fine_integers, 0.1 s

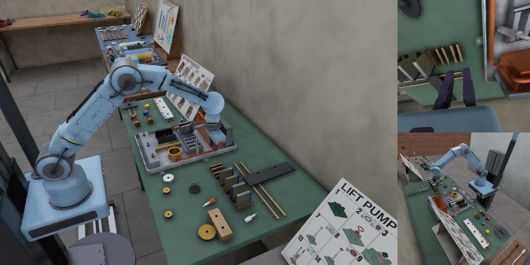R 645 -75 127, -1 0 -100, 1 100 0, 18. Base. Camera 284 -844 772, 30 77 -57, 92 -38 -3
64519,-7505,12668,-108,-31349,-77,1801,0,0,0

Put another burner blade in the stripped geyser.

65201,-13535,12109,-119,-31372,-49,1801,0,-1,0
